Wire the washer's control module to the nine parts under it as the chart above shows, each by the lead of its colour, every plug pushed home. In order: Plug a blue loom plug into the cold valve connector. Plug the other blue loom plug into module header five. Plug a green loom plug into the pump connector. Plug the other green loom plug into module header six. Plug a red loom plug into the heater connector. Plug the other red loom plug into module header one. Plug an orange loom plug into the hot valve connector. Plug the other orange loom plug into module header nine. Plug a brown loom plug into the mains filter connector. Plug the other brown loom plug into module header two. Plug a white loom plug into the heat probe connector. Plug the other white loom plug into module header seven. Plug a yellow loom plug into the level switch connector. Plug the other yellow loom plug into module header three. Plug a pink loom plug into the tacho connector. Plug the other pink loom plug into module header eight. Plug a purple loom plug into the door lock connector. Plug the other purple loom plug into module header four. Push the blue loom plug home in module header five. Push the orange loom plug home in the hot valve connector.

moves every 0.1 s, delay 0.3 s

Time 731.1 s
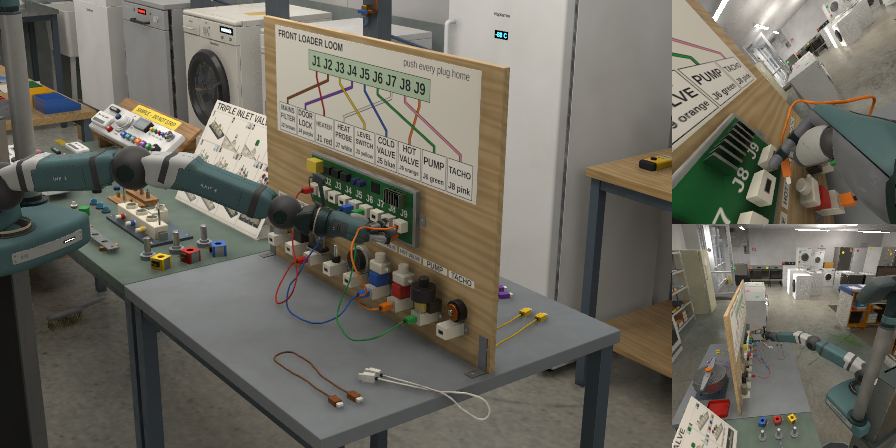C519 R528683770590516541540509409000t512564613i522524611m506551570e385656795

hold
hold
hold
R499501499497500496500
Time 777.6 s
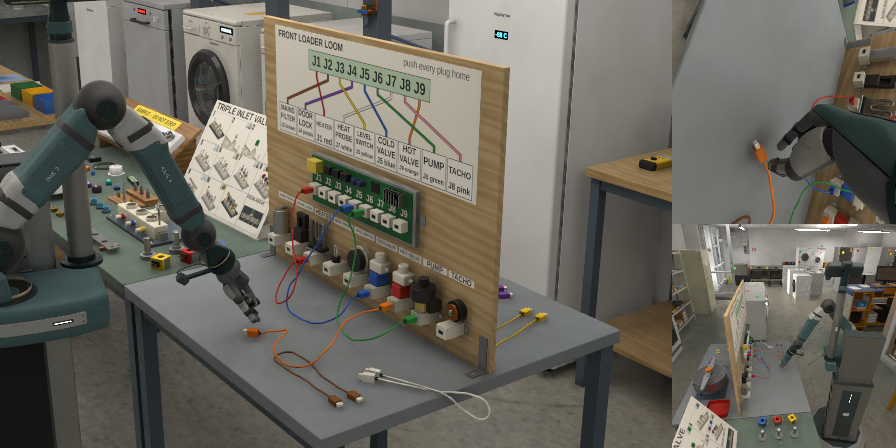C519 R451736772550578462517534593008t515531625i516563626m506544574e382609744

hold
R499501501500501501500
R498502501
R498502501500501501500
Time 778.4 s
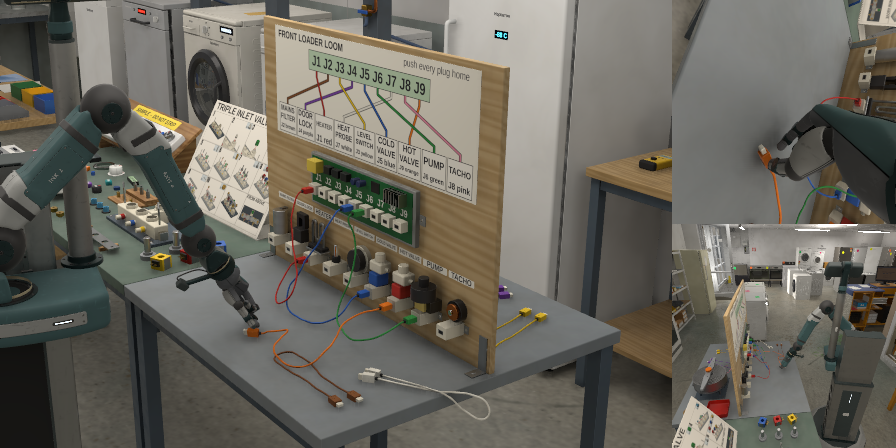C519 R451740772550578462516534593008t515531625i516563626m506544574e384611745

hold
R500501500
R500502500
R500503500
R500503500
R499503500
hold
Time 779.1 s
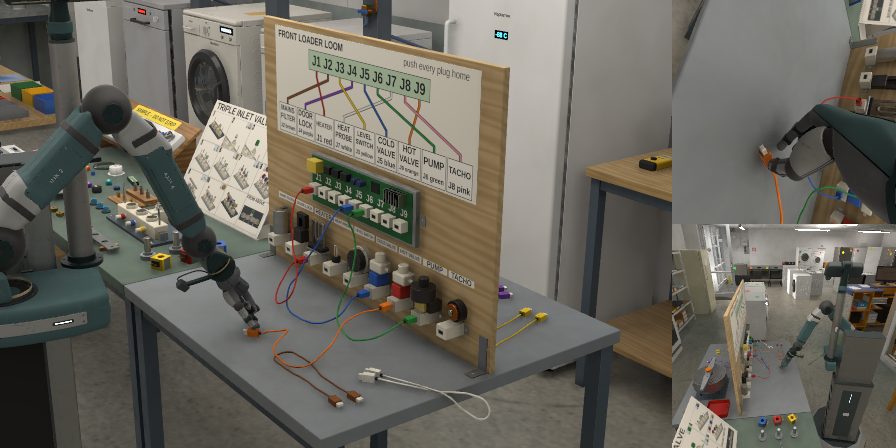C519 R451741772550578462516534593008t515531625i516563626m506544574e384611745

R500502499
R500502499t502501500
R499502498
Rt503501500
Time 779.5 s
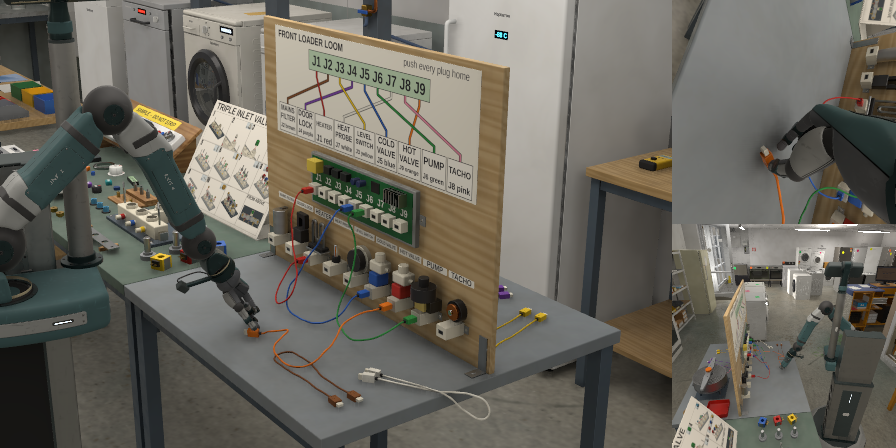C519 R451741772550578462516534593008t514530624i516563626m506544574e385612745

R499502498500501500500
R499502498
R499502497t504501500
R499502497
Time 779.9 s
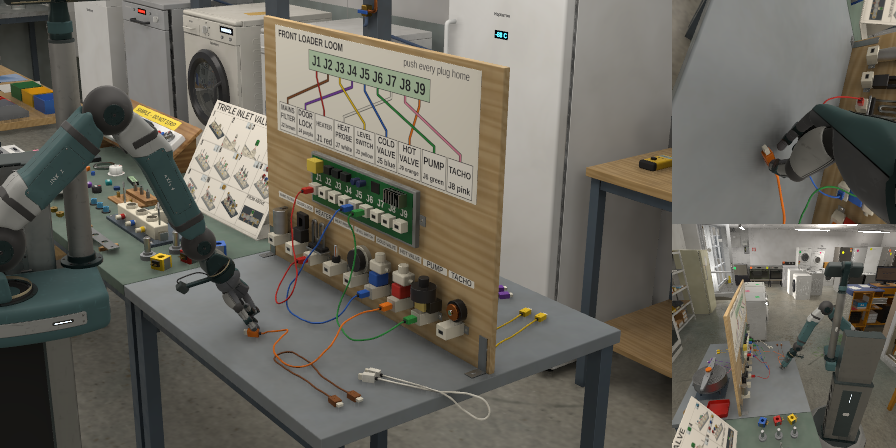C519 R451741771550578462516534592008t514530624i516563626m506544574e385612745

R499502498
R499502498t504502500
hold
Rt504503500
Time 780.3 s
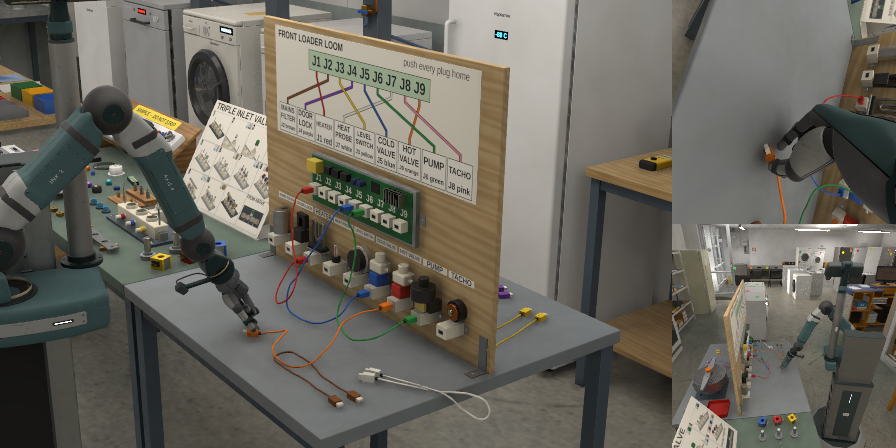C519 R451741770550578462517534592008t514530624i516563626m506544574e385611744

hold
Rt503504499
Rt502504499i500498499
R500502499500501500500t501507498i500494498m500500499
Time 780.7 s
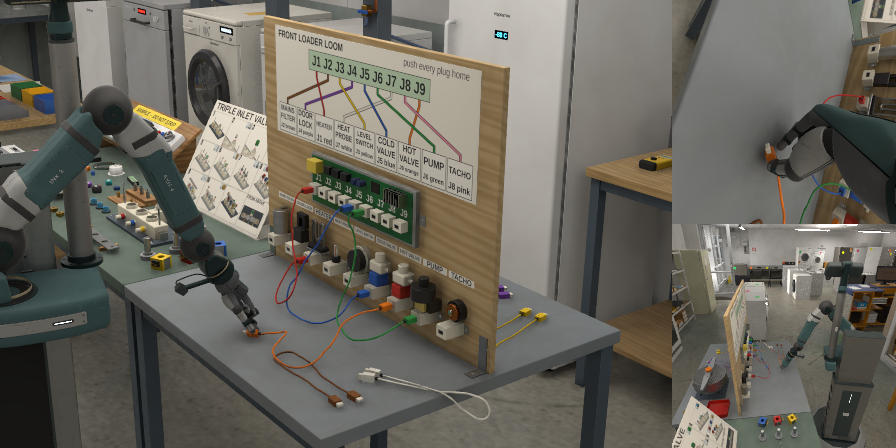C519 R451742769550578462517534592009t515529625i516563626m506544574e385611744

R500502498t501508498i501493498m500500497
R500502498501500498500
R499502498501500496500t501506499m500500497
R498503497501499495500m500500497
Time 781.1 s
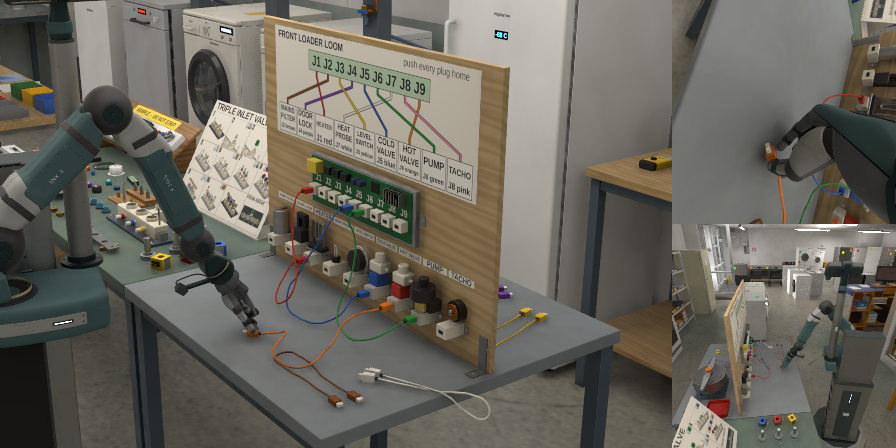C519 R451742769550578462517534592007t515530624i516561625m506544574e385611744

R498503497501498494500m500500497
R498504497501498493500t502504499m500500497
R498504497501498493500i500498499m500500497
R498504497501498493500m500500497
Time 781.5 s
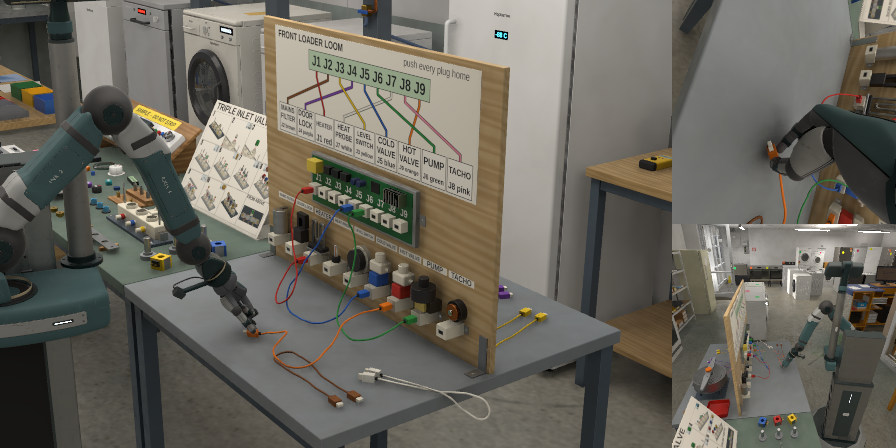C519 R451742768553576463518532593001t514534623i517556624m506544570e385611744

R498505496501498493500i500498500
R498505496501498494500
R498505496501498494500
hold
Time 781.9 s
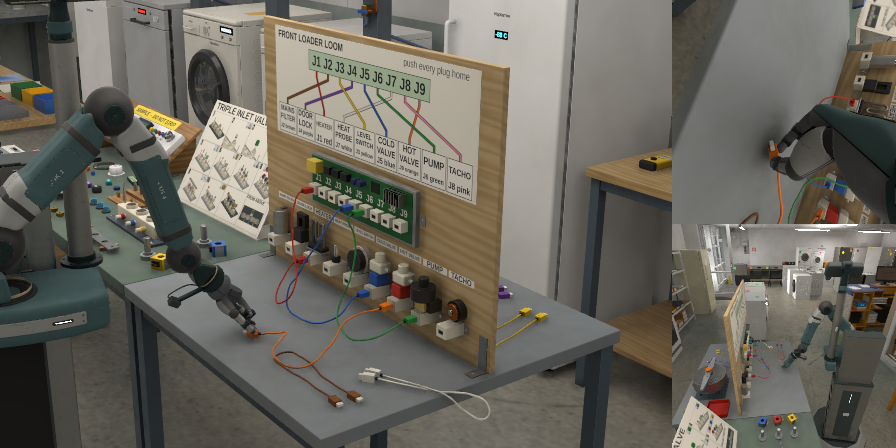C519 R450742768563570467519528594001t514534623i516557624m506544566e386612744

hold
Rt502502500m500501499
hold
R500504497499500501500t501501500
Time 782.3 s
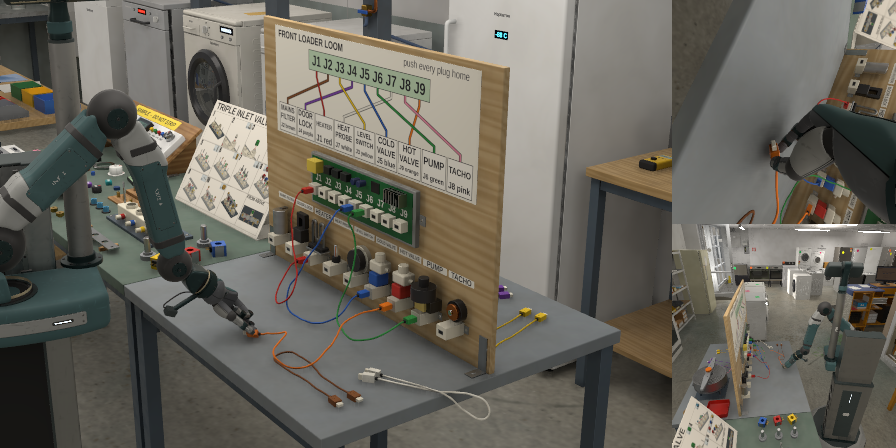C519 R450742767570565469519525595001t514535623i516558625m506544565e387614745

R501503498499501505500i500499500m500499500
R501503499498502509500t500499500i500501500m500499501
R502502499497503511500
R502502499497504512500i500501500
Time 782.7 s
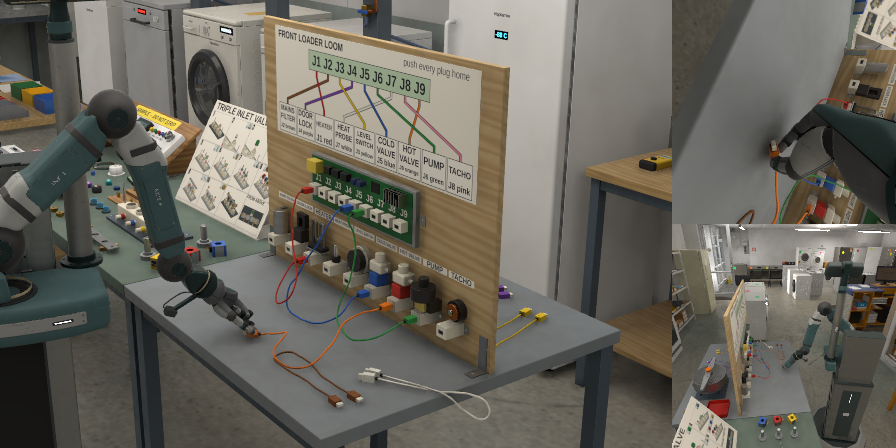C519 R450742767570564469519525595002t514535624i516558625m506545565e387614745

R502501499497504512500
R502501499497504511500
R501501499498503508500
R500502499499502505500
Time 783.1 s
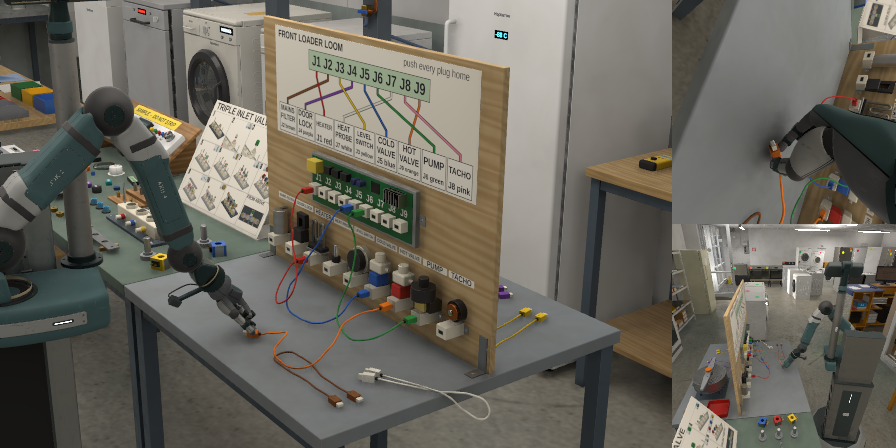C519 R450742767559573465518531593004t513533624i516560625m506544565e385612744

R500502499i500498499
Rt501501499
hold
Rt502501499i500498500
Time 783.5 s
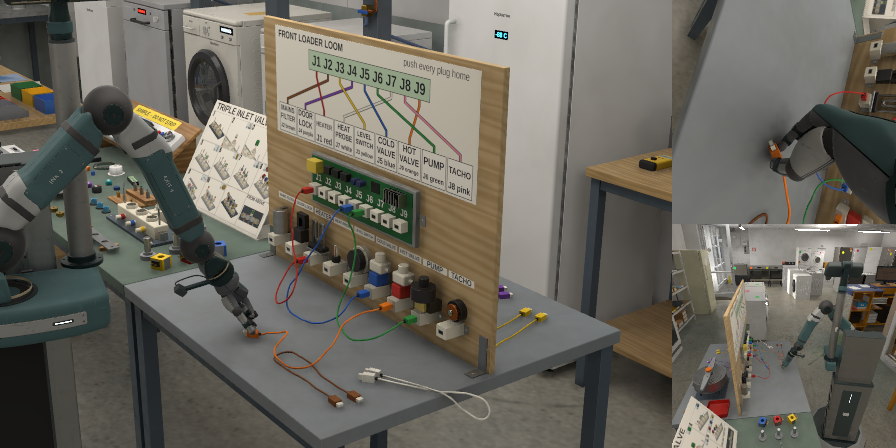C519 R450742767548578460518535592004t513533624i516561625m506544565e385611743

hold
Rt502499500i500501500m500501504
R499500500500499499500t500500501i500501500m500500502
R499498501500499498500t499500500m500500499
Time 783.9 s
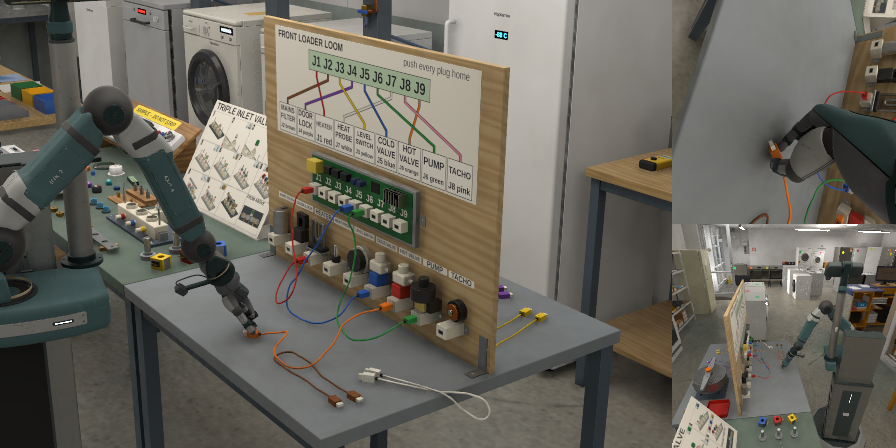C519 R450742767548578460518535592004t513533623i516560624m506544565e385611743

R499496502501499497500m500500498
R500494502501499496500
R500494503502499495500t501499500i500501500m500500502
R500495505502499495500t502498501m500499508
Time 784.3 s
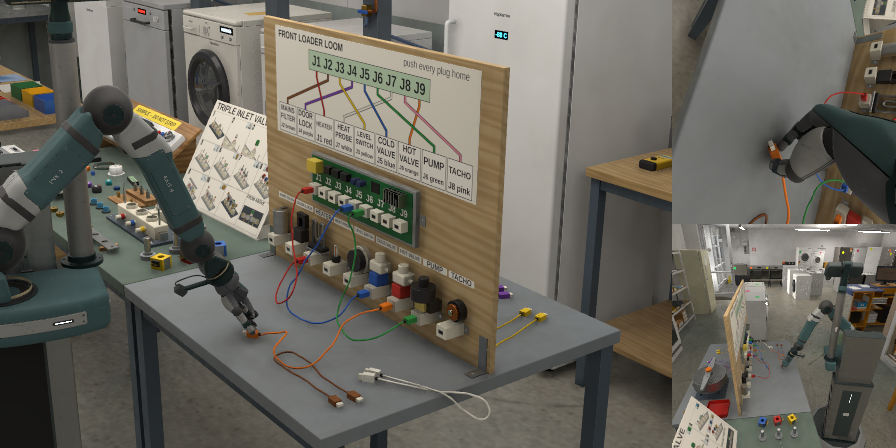C519 R450742767549578461518535592006t513532623i516561625m506544567e385611743

R500497506502499496500t502502500i500497499
R501498507502499497500t501498501i499502500
R501500507501500499500t501504499i500496499m500501501
R501500506501501501500t501509498i501492498m500500497
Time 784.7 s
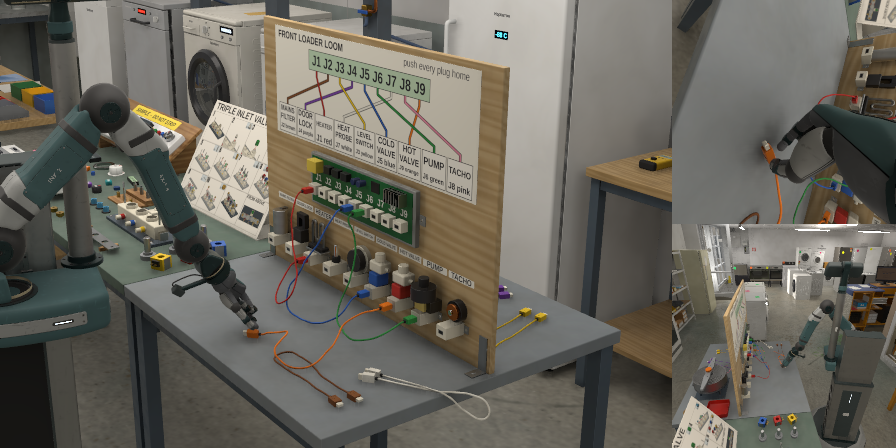C519 R450740769554576463518532593006t513532623i516562625m507544567e383610743

Rt502514496i502487496
R500500501500500501500m500500497
Rt499492503i498509503m500500502
Rt499490503
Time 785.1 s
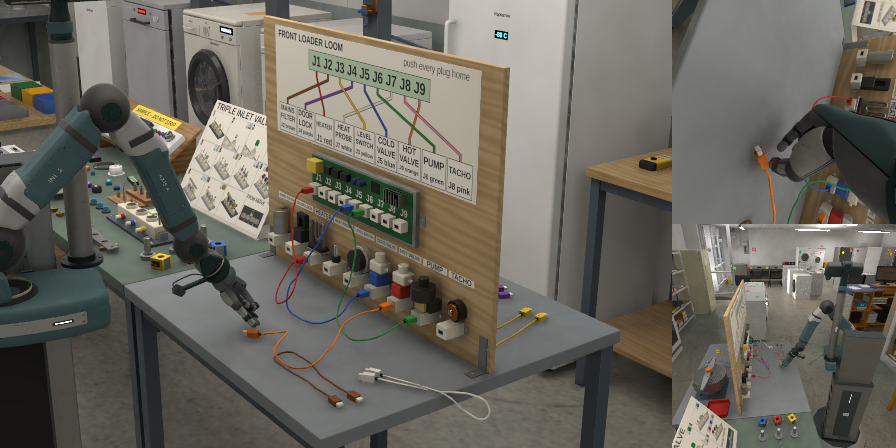C519 R451739772556575465519529594002t515534623i516558624m507543573e383610744

R499500500500499499500t499490503i498510503
R499499499499497496500m499500502
R498499498499495494500i500502500
R498500497499497495500t500499500
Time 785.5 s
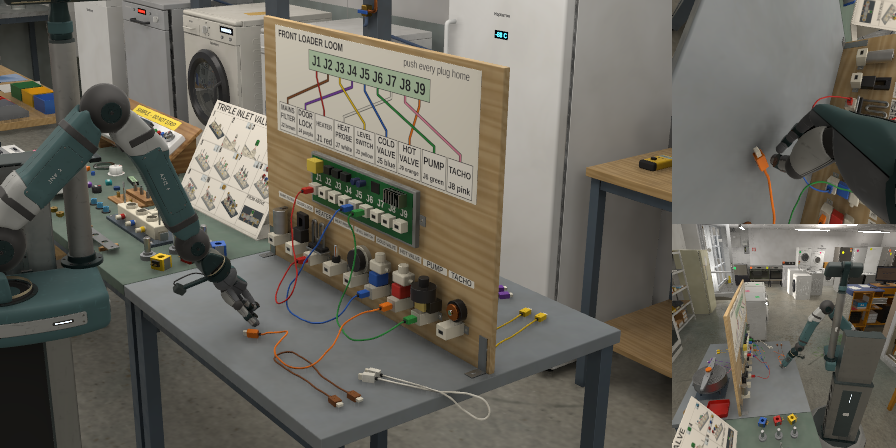C519 R451739772556575465519529594000t516538623i516557624m507543571e383610745

R499500496
R500500497
R500501499
R500502499
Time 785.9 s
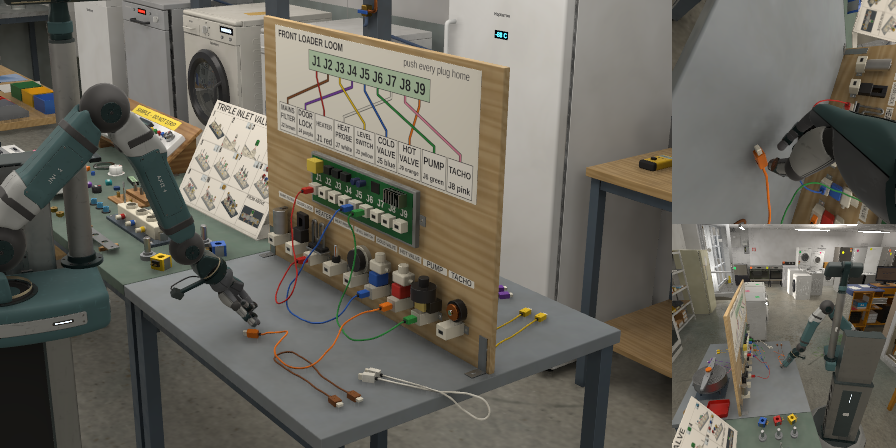C519 R451739772562571467516529594008t515530625i515563625m506543574e383610745

R500502499
R500502500
R500502500
hold
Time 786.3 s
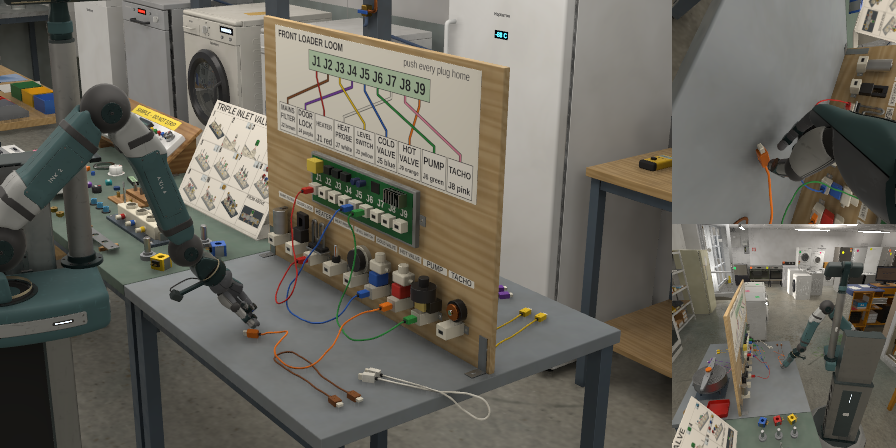C519 R451739771562571467516530594008t515530625i516563625m506543574e384611744

hold
hold
R499501500
R500502500
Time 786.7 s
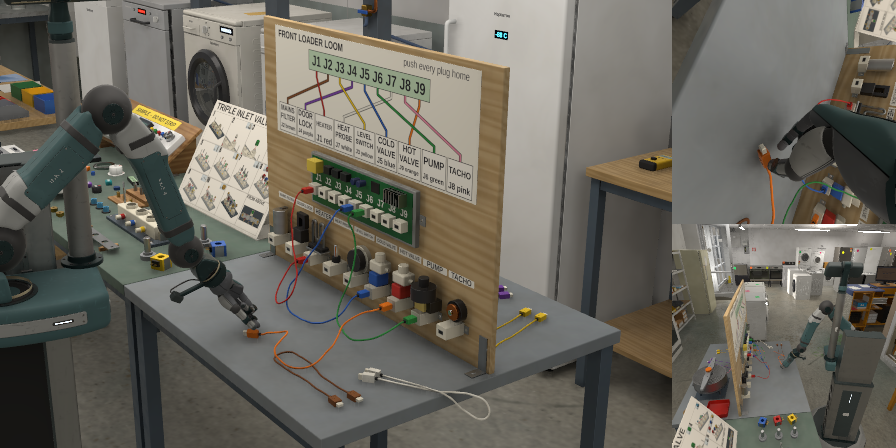C519 R451740771562571467516530594008t515530625i516563625m506543574e384611745

R500502500
R500502500
R499502500
R500502500
Rt501500500
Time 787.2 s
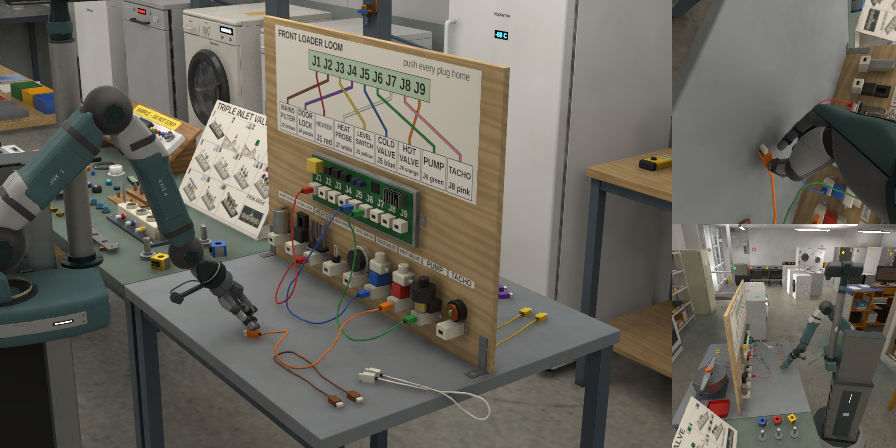C519 R451741771562571467516530594008t515530625i516563625m506543574e385612745

R500501499
R499501498501501500500t502500500
R499501498
R500502498t503500500
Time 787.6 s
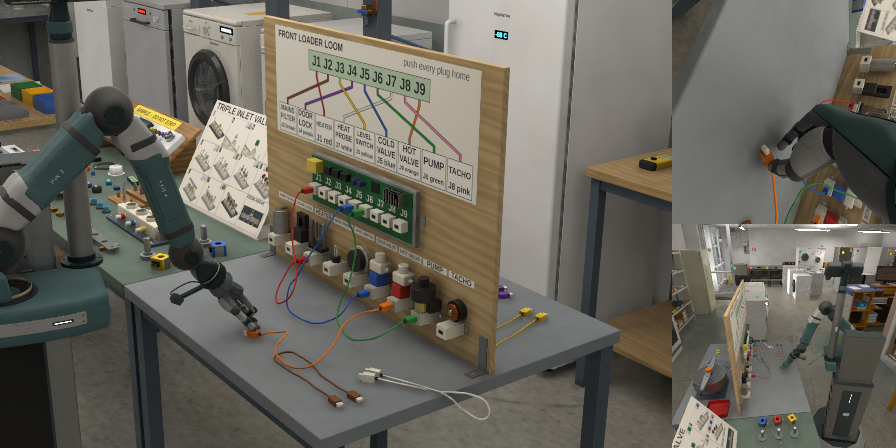C519 R451741771562571467516530594008t514530624i516563625m506543574e385612745

R500502497
hold
R500501498500501500500t504501500
R500502498
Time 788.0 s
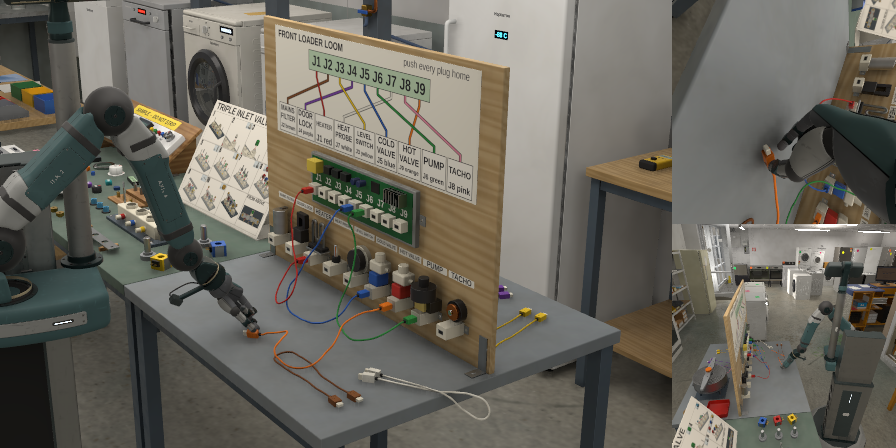C519 R451741770562571467517529594009t513529624i516563625m506543574e385612745

R499502498t504502500
R499502498
R499502498t504503500
R499502498
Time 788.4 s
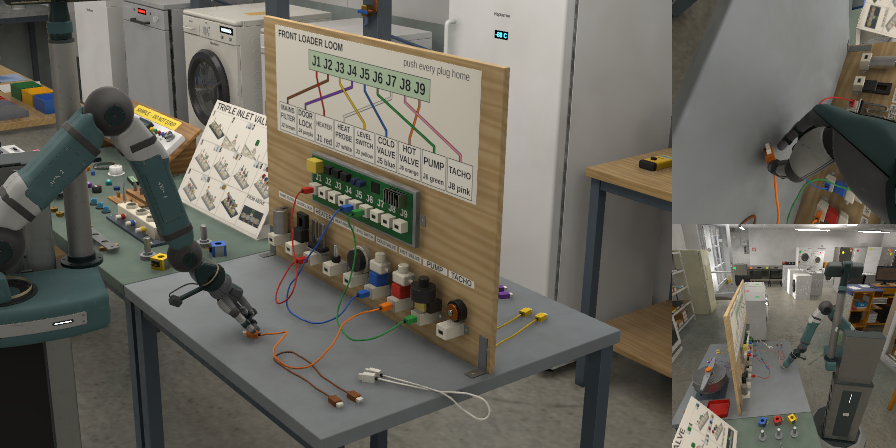C519 R451742769562571466518529594010t514528624i516563625m506543574e385612744

R499502498t504504499
R500501498500501500500t503504499
R500502499t503505499
R500501499
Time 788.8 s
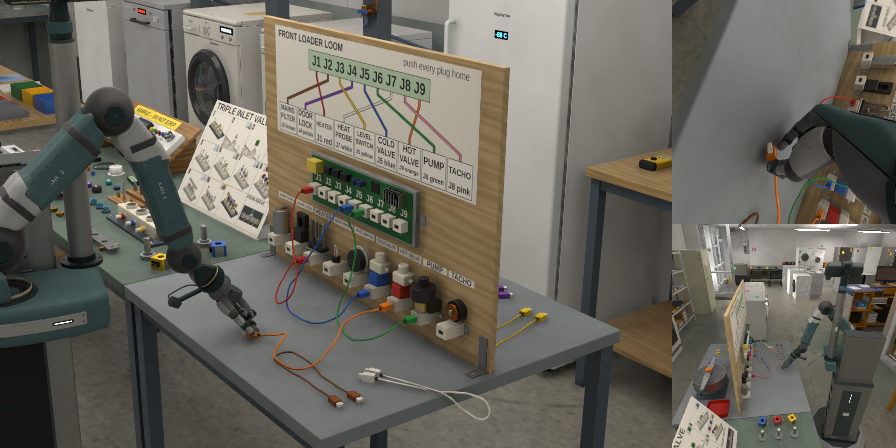C519 R450742767562571466518529594010t516528625i516563625m506543574e386612744

Rt500502500
Rt499501500
Rt498501500
hold
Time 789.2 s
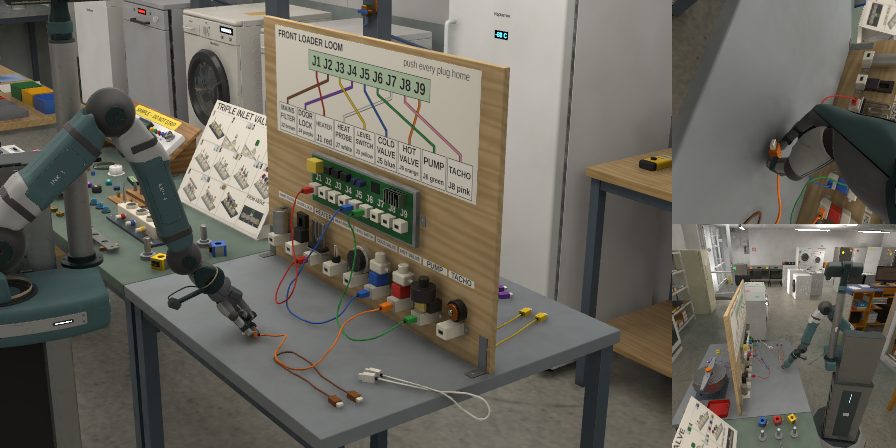C519 R450742767562571466519529594007t518532624i515564625m506543574e386612744

Rt498503499i500496499
Rt500507498i501492498m500500497
Rt500508498i501491498
Rt501508498i501492498m501500497
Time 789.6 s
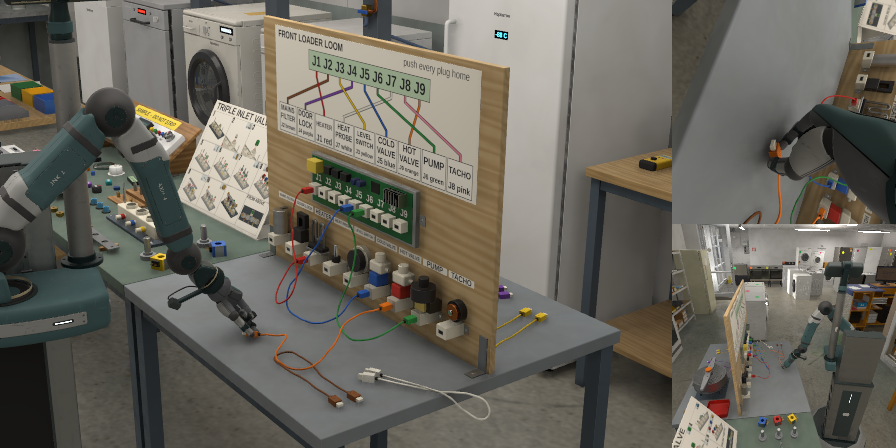C519 R450742767562571466519529594007t516532624i515564625m506543574e386612744

Ri501492498m501500497
Rt501509498m500500497
Rm500500497
hold
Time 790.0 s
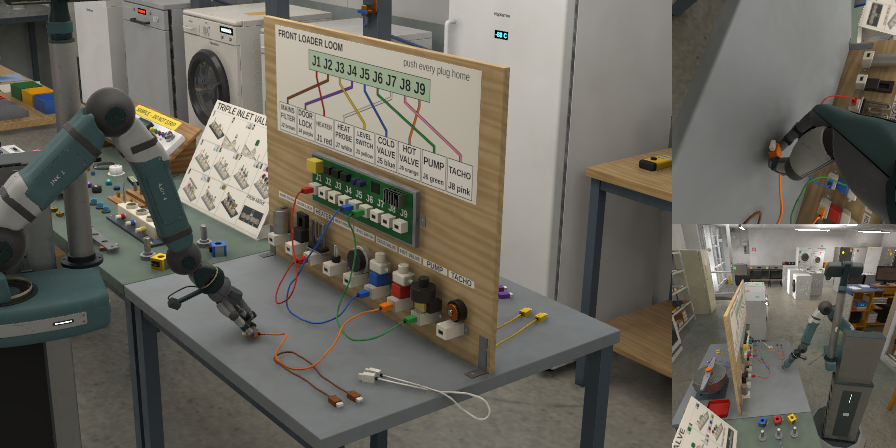C519 R450742767562571466519529594005t516533624i515562625m506543571e386612744

Rm500500497
R500500500503503500500t501507498i501493498m500500497
R500500500509509500500t501506498i501494498m500500497
R501501499513514500500t501505498i501495498m500501497
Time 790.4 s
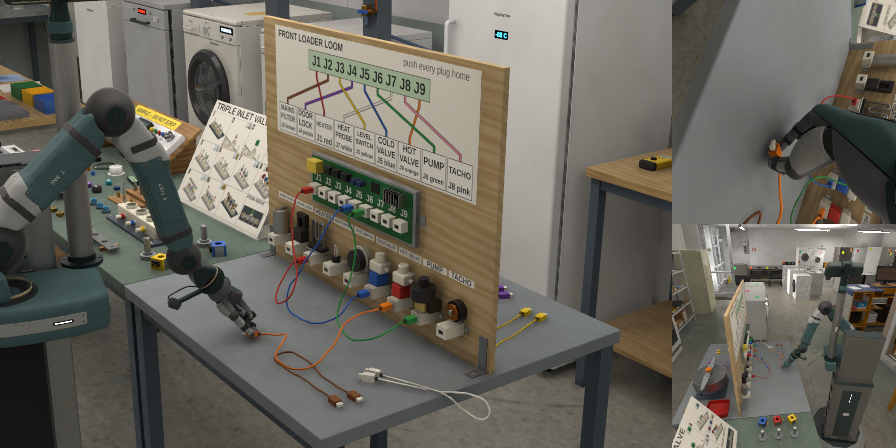C519 R450742767562571466519529594005t516533624i515562625m507544568e386612744

R501501499516515500500i501495499
R502500500516516502500t500505499i500496499m500501500
R503500500515516504500
R505500500514516507500m500500502
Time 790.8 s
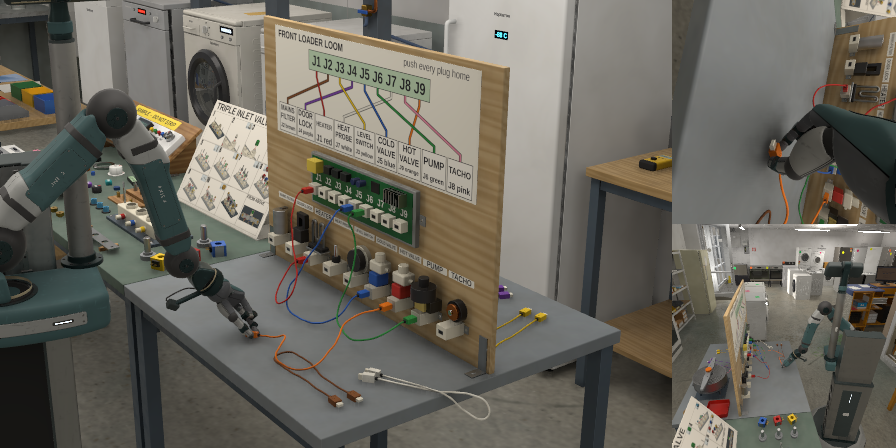C519 R450743767557576468533516593005t517533624i516562625m507544564e387613744

R506499501511516511500t501504499
R507498502510515513500
R507499502510516513500i500496499m500500501
R507499502510517512500
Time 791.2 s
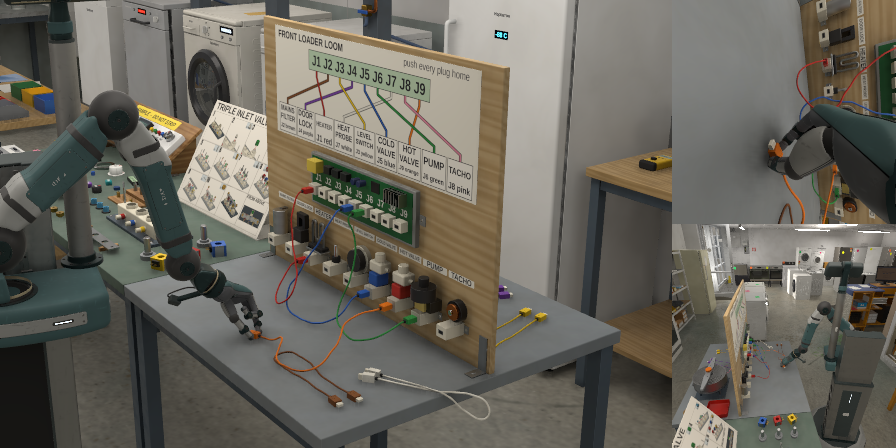C519 R451743767546585473552500586006t517533624i515562625m507545565e388614743

R506499501511517510500i500497499
R506499501511518509500
R505500501511518509500
R505500500511518508500
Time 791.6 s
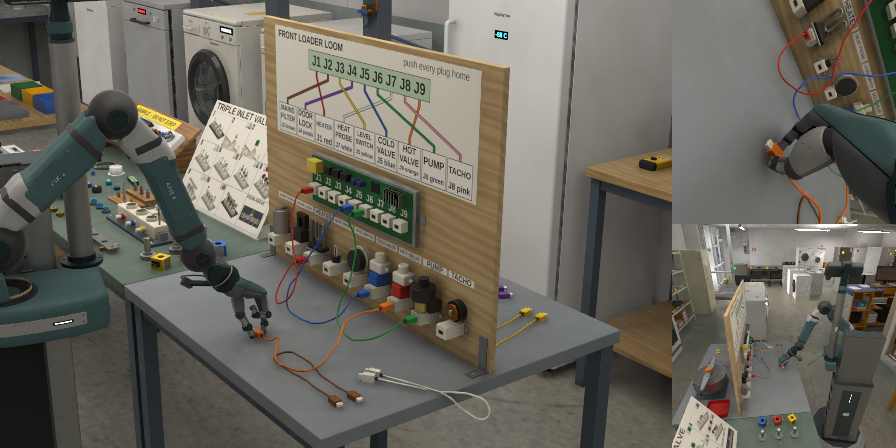C519 R454743768520596480573499568006t517533624i515562625m507544566e388613741

R504500499512518506500
R504500499512519505500
R504500499513519505500
R504500499513518504500
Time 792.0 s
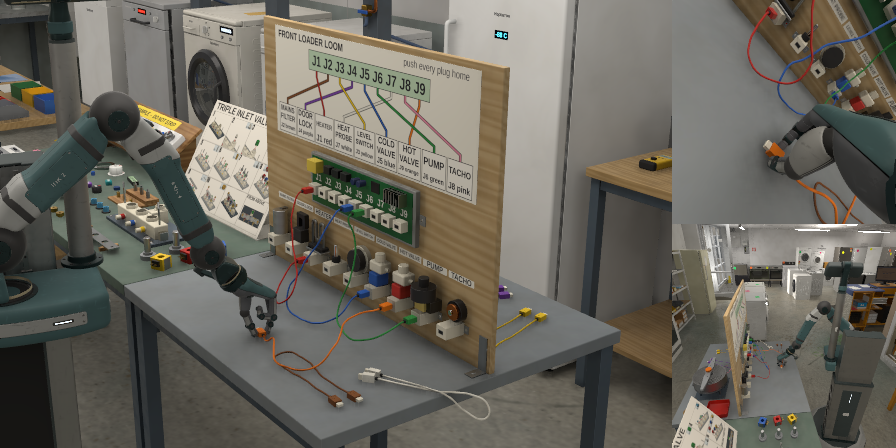C519 R455743769504600494589499546006t517533624i515562625m507544566e389614740

R504500499513518503500
R503500499514518502500
R503500500514518501500
R502501500515517500500
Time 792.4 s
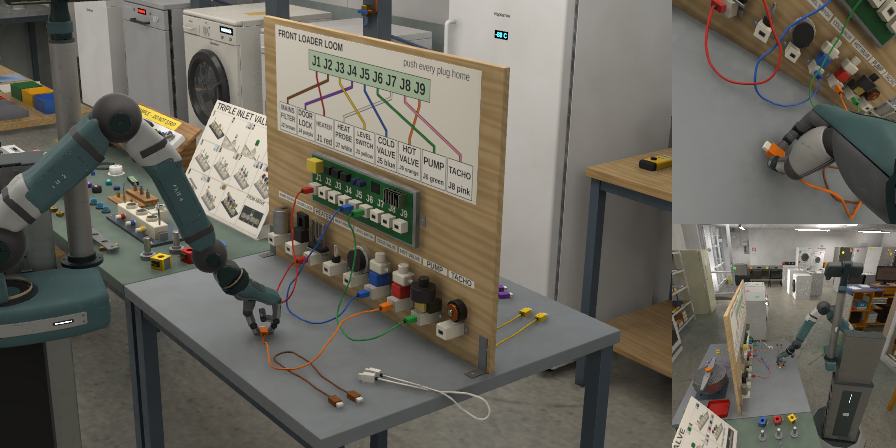C519 R457743769499599513598499519006t517533624i515562625m507544566e390614739

R502502499515517499500
R501502498516516499500
R501501498517516497500
R499502498518515496500
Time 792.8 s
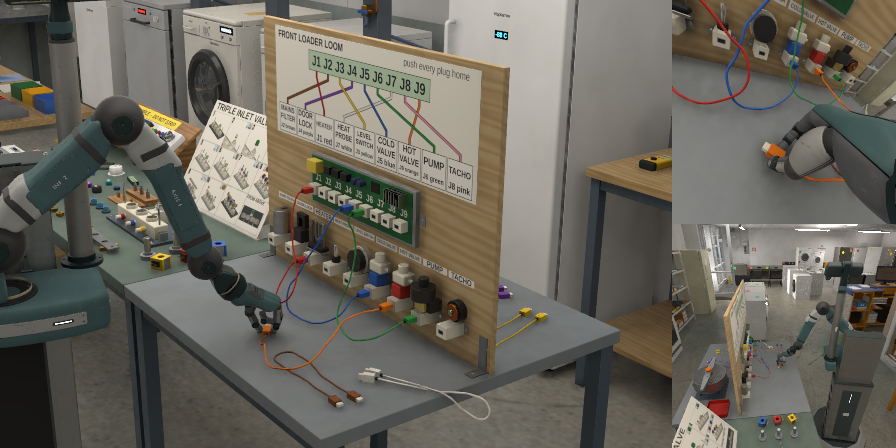C519 R458743770504594534600499492006t517533624i515562625m507544566e391615739

R499502498518514495500
R498503498518512494500
R498503498518511493500
R497503498519510492500
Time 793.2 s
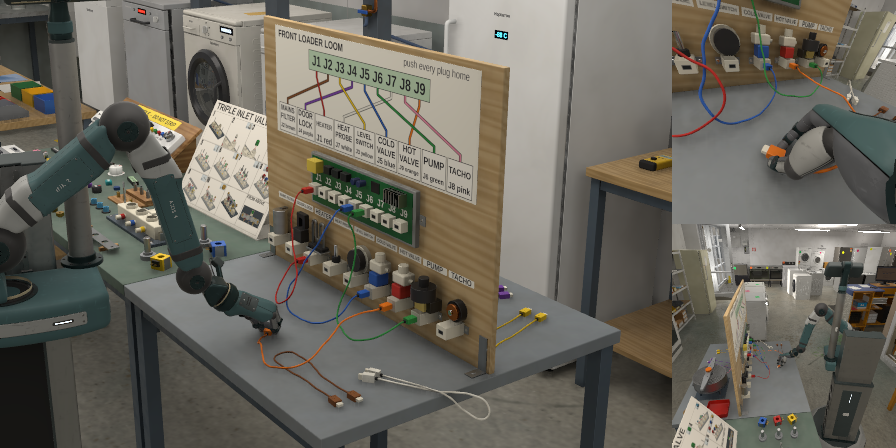C519 R459743770518582554595499469006t517533624i515562625m507544566e394618739

R498504498519509490500
R498504498519507490500
R498504499518506491500
R498503499513504493500
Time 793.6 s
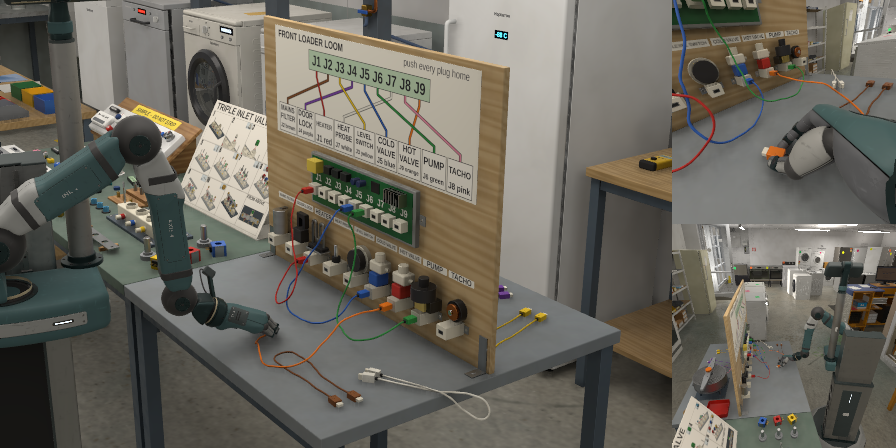C519 R459744770537561570589500453006t517533624i515562625m507544566e399626740

R499502500506502496500
R500500500
hold
R500500500500500500500
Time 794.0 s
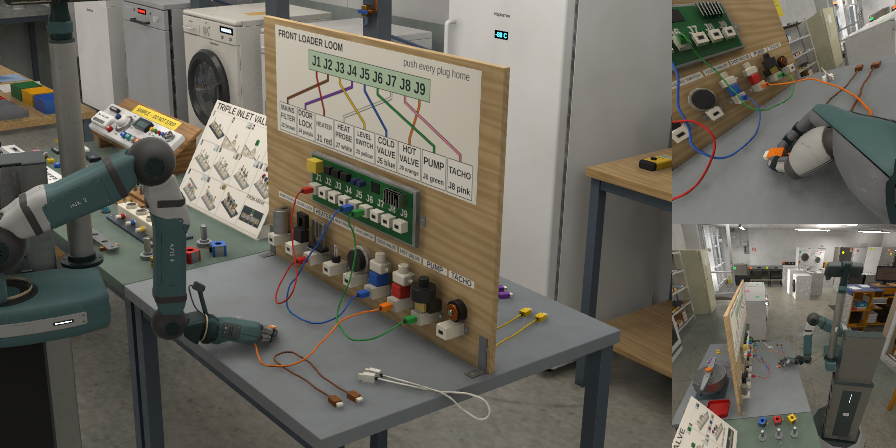C519 R458744770549540578585500447006t517533624i515562625m507544566e405637742

R500497500t501508498i501492498m500499501
R501490499t501514495i502486496
R503477495500501500500t502517494i503483495m500500499
R505464490500502500500m500501497
